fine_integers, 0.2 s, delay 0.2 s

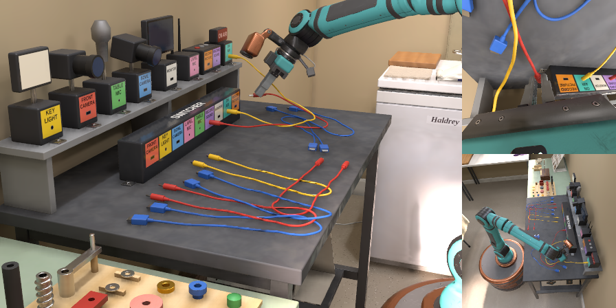R 700 -274 73, 54 23 -81, -40 92 0, 10. Camera 211 1380 463, 31 -89 -32, -94 -33 1
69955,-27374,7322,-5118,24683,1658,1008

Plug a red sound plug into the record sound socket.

73294,-27939,15626,-1334,25001,426,0
